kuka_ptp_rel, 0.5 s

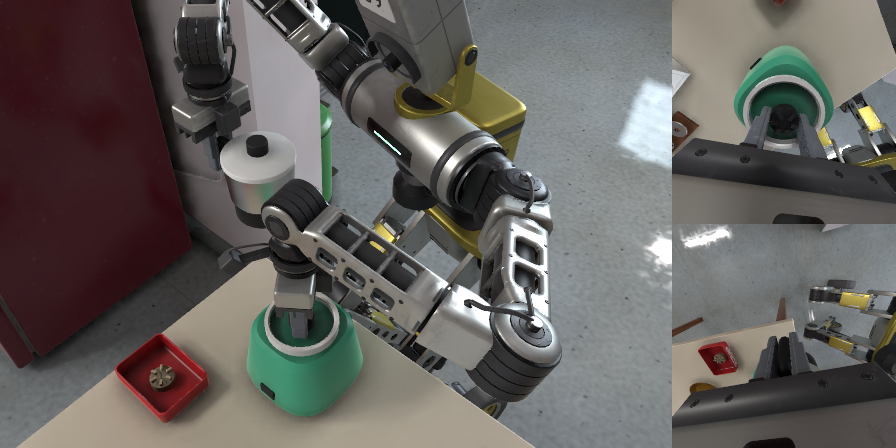R joints 148 29 -120 105 -43 85 -47, 361 -114 973, 0 0 -100, -96 -28 0, 16. L joints 104 46 -81 112 -74 104 -150, 385 172 894, 0 0 -100, -61 -79 0, 36. Torso joints 220. Base. Camera 624 630 1609, -38 -59 -72, -84 55 0

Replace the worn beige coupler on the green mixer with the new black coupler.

R: PTP_REL {A1 0.03, A2 0.06, A3 0.00, A4 0.05, A5 -0.01, A6 0.00, A7 0.00}
R: GRIP(0.0)
L: PTP_REL {A1 0.09, A2 -0.07, A3 -0.09, A4 0.09, A5 0.06, A6 -0.09, A7 0.64}
L: GRIP(48.4)
